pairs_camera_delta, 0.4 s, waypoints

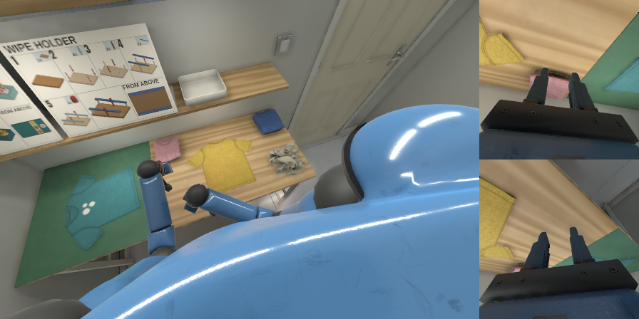R -216 204 746, -32 36 88, -36 81 -46, 37. L -375 62 814, -17 11 98, -91 36 -20, 37. Base. Camera 855, 0 -49 -87

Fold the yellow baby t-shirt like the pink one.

R: position x=-1 y=+1 z=-1 rotation rx=+0.1 ry=+0.1 rz=+0.0 | L: position x=-1 y=+1 z=-1 rotation rx=+0.1 ry=+0.1 rz=+0.0 | base forward=+16 left=-78 turn_left=-3.1
